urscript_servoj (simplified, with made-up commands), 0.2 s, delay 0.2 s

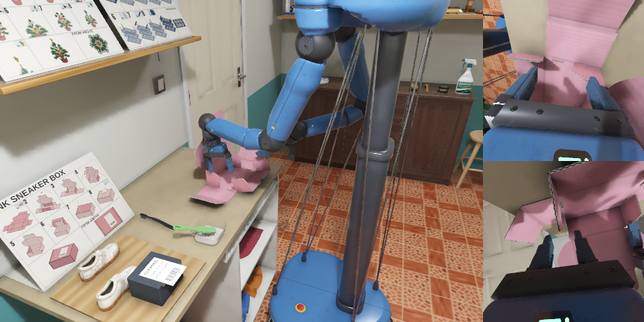R joints -38 -30 112 -44 -44 65, 381 -120 108, 80 0 -61, 5 100 7, 41. L joints -14 17 79 5 -106 -78, 485 95 103, -19 -5 -98, 98 -5 -18, 94. Torso joints 795. Base. Camera -153 1226 807, 38 -80 -46, -91 -41 -3
right: servoj([-0.6561, -0.5312, 1.9498, -0.7666, -0.7751, 1.1262])
right: rq_move(143)
left: servoj([-0.2416, 0.2961, 1.3850, 0.0936, -1.8521, -1.3531])
left: rq_move(1)
set_torso([0.795])
set_base([0.000, 0.000, 0.0000])

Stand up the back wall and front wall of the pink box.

right: servoj([-0.7030, -0.5405, 1.8792, -0.8458, -0.7470, 1.2902])
right: rq_move(162)
left: servoj([-0.2411, 0.3008, 1.3699, 0.0947, -1.8521, -1.3514])
left: rq_move(0)
set_base([0.000, 0.000, 0.0001])
